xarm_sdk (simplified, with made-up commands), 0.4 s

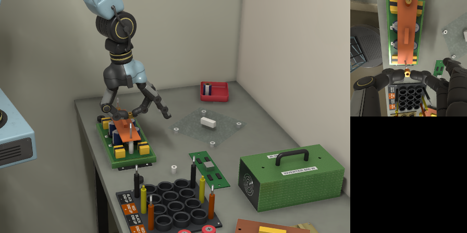R 481 -25 144, 13 -3 -99, 96 -23 13, 10, tips 0 -20 157, 30 94 176, 0 13 159, -30 96 176. Base. Camera -179 -1329 922, 46 75 -47, 86 -52 2
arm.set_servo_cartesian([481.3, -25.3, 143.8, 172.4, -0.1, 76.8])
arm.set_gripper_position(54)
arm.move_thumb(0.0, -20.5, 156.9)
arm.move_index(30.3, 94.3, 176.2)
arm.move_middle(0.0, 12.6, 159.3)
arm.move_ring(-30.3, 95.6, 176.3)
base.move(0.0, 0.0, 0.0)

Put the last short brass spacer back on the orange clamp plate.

arm.set_servo_cartesian([481.9, -25.9, 133.5, 173.9, -0.1, 76.7])
arm.set_gripper_position(0)
arm.move_thumb(0.0, -14.1, 153.9)
arm.move_index(30.3, 94.4, 176.1)
arm.move_middle(0.0, 1.9, 154.0)
arm.move_ring(-30.3, 95.5, 176.3)
